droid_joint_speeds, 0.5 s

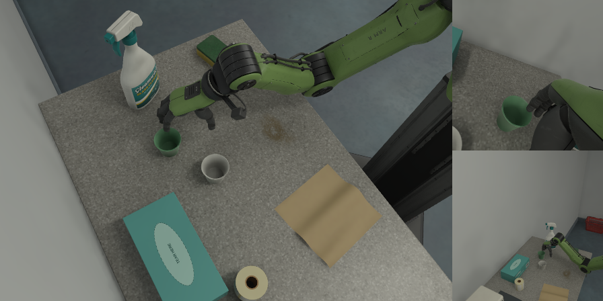R joints 35 17 97 -99 24, 608 -307 83, 0 0 -100, 87 -49 0, 87, tips 15 -4 124, 21 98 126, 4 98 125, -12 98 122. Torso joints 722. Camera 784 102 853, -25 -36 -90, -86 51 4

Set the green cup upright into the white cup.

[0.22, -0.05, -0.42, 0.23, -0.13, 0.10, 0.000, 0.000, 0.000, 0.000, 0.000, 0.000, 0.000, 0.000, 0.000, 0.000, 0.000, 0.000, 0.000]
